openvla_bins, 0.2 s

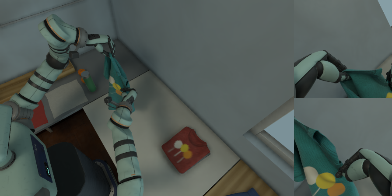R -105 -41 720, -49 -43 76, 84 -46 28, 0, tips 9 45 100, 16 28 99, 2 50 109. L -143 -171 625, 30 48 83, -81 59 -5, 0, tips 11 -35 105, 17 -44 106, 3 -44 106. Base. Camera 980, -3 -56 -83

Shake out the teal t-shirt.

128 128 128 128 128 128 0 128 128 128 128 128 128 128 128 128 128 128 128 129 127 129 0 128 128 128 128 128 128 128 128 128 128 128 128
